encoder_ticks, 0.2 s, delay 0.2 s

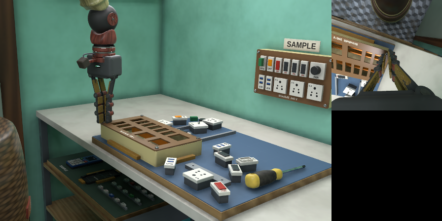R joints -36 4 38 106 0 31 -8, 398 270 82, 1 1 -100, -70 72 0, 7. Torso joints 218. Camera 304 -818 380, 24 94 -25, 97 -24 2
1637,2088,2485,3256,2051,2401,1955,7,218

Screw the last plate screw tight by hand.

1641,2087,2485,3258,2046,2399,2362,0,217
